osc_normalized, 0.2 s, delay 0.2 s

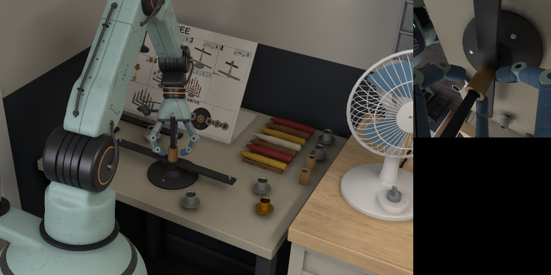R 340 13 65, -42 -24 -87, 81 -53 -25, 43, tips 0 -31 133, 25 14 132, -25 14 133. Base. Camera -848 -716 1039, 74 39 -55, 48 -88 2

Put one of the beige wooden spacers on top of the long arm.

[0.063, 0.038, 0.120, 0.000, 0.000, 0.000, 0.34, 0.000, 0.000, 0.000, 0.000, 0.000, 0.000, 0.000, 0.000, 0.000, 0.000, 0.000, 0.000]
